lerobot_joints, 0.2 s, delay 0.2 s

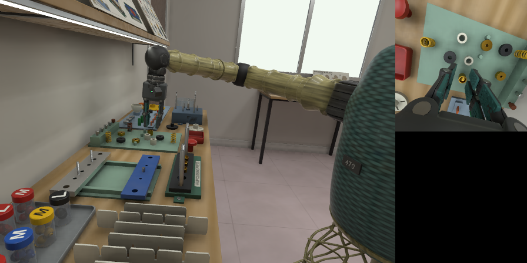R joints 98 64 90 107 -87 -94 -44, 715 -381 69, 6 0 -100, 100 -7 6, 30. Torso joints 445. Base. Camera 617 493 315, -8 -95 -30, -100 6 7
{"j1.pos": 97.9, "j2.pos": 64.4, "j3.pos": 90.0, "j4.pos": 106.6, "j5.pos": -87.0, "j6.pos": -93.5, "j7.pos": -43.6, "grip.pos": 27, "t1.pos": 445.4, "forward.pos": 0.0, "left.pos": 0.0, "turn_left.pos": 0.0}

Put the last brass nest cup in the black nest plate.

{"j1.pos": 97.4, "j2.pos": 63.8, "j3.pos": 89.6, "j4.pos": 103.0, "j5.pos": -85.8, "j6.pos": -94.9, "j7.pos": -46.6, "grip.pos": 27, "t1.pos": 445.7, "forward.pos": 0.0, "left.pos": 0.0, "turn_left.pos": 0.0}
